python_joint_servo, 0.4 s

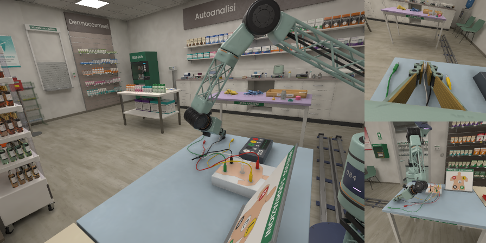R joints 7 54 97 -51 74 -26, 681 -331 28, -49 -70 -53, -82 57 0, 11. Torso joints 89. Camera 849 729 451, 7 -95 -30, -100 -5 -6
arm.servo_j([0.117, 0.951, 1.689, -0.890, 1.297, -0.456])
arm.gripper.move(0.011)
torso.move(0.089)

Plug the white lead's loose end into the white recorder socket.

arm.servo_j([0.119, 0.942, 1.681, -0.889, 1.306, -0.471])
arm.gripper.move(0.000)
